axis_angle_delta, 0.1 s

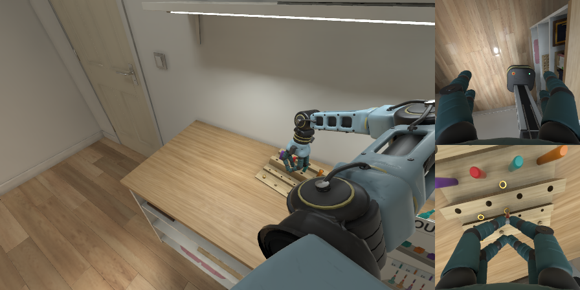R 211 -621 92, -9 10 -99, -98 18 11, 1, tips 19 -8 130, 19 9 130, -19 5 130, -19 -5 130. L 509 213 341, 0 0 -100, 0 -100 0, 112, tips 19 66 131, 19 -66 131, -19 -66 131, -19 66 131. Base. Head -46 41. Camera 111 -62 633, 52 -54 -66, -72 -70 0

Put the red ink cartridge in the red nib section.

right position: 0.6 -1.0 0.3; rotation: -0.09 0.00 -1.00 24.1; gripper: 0.0; thumb: 0.0 1.1 -0.5; index: 0.0 -1.8 -0.9; middle: 0.0 -1.8 -1.0; ring: 0.0 1.8 -1.0
left position: 0.0 0.0 0.0
head: 0.1 0.0
